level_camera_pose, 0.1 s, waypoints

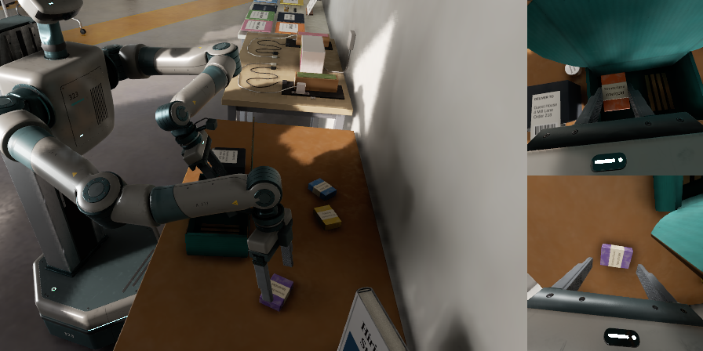R 74 721 576, 18 98 -9, 45 0 89, 104. L -79 692 893, 53 85 0, -1 0 -100, 54. Base. Camera 787, 3 59 81, 100 -5 0
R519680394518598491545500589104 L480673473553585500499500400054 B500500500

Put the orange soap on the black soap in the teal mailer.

R519689394519598491545500589104 L480681474552585500499500400047
